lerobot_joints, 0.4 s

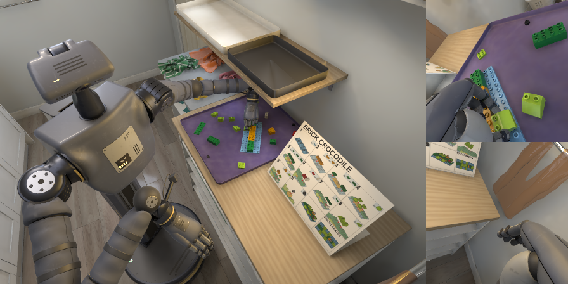R joints 64 36 -72 136 -141 101 -103, 419 -75 204, 0 0 -100, 99 15 0, 96, tips 15 -12 123, 21 106 124, 4 106 125, -13 107 122, -28 104 102. L joints -23 56 35 67 94 -97 -107, 271 608 36, 0 0 -100, -35 94 0, 14, tips 15 -26 124, 15 -66 125, 7 -45 63, -10 -43 56, -22 -42 51. Torso joints 752. Base. Camera 676 -266 976, -40 54 -74, 85 53 -7
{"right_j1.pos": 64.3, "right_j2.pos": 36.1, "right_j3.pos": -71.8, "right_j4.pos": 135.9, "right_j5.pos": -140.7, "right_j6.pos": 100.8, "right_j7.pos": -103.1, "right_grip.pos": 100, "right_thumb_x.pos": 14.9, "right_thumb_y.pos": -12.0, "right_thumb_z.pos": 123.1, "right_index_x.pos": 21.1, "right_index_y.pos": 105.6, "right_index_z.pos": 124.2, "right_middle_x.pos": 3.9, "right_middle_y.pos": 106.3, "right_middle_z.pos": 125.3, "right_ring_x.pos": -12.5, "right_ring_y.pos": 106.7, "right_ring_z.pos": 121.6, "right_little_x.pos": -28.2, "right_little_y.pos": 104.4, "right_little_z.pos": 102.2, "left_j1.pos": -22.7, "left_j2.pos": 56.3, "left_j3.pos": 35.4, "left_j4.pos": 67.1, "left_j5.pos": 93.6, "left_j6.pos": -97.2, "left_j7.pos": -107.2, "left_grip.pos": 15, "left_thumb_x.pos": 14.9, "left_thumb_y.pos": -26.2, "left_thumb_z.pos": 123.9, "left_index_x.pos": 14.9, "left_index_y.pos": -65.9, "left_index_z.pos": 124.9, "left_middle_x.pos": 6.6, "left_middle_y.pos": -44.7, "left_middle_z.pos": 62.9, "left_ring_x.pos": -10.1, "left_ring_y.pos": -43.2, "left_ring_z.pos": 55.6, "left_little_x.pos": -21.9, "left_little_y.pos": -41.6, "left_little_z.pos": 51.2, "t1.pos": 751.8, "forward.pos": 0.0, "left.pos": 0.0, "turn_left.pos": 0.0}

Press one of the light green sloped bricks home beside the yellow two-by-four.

{"right_j1.pos": 64.3, "right_j2.pos": 36.0, "right_j3.pos": -71.8, "right_j4.pos": 135.7, "right_j5.pos": -140.7, "right_j6.pos": 100.7, "right_j7.pos": -103.1, "right_grip.pos": 100, "right_thumb_x.pos": 14.9, "right_thumb_y.pos": -12.0, "right_thumb_z.pos": 123.1, "right_index_x.pos": 21.1, "right_index_y.pos": 105.6, "right_index_z.pos": 124.3, "right_middle_x.pos": 3.9, "right_middle_y.pos": 106.3, "right_middle_z.pos": 125.3, "right_ring_x.pos": -12.6, "right_ring_y.pos": 106.7, "right_ring_z.pos": 121.6, "right_little_x.pos": -28.2, "right_little_y.pos": 104.3, "right_little_z.pos": 102.2, "left_j1.pos": -21.4, "left_j2.pos": 56.3, "left_j3.pos": 33.4, "left_j4.pos": 65.7, "left_j5.pos": 93.1, "left_j6.pos": -96.8, "left_j7.pos": -108.2, "left_grip.pos": 0, "left_thumb_x.pos": 19.2, "left_thumb_y.pos": -62.9, "left_thumb_z.pos": 108.0, "left_index_x.pos": 22.0, "left_index_y.pos": -29.4, "left_index_z.pos": 107.5, "left_middle_x.pos": 6.6, "left_middle_y.pos": -44.3, "left_middle_z.pos": 63.2, "left_ring_x.pos": -10.2, "left_ring_y.pos": -43.5, "left_ring_z.pos": 55.4, "left_little_x.pos": -21.2, "left_little_y.pos": -40.8, "left_little_z.pos": 51.9, "t1.pos": 751.8, "forward.pos": 0.0, "left.pos": 0.0, "turn_left.pos": 0.0}
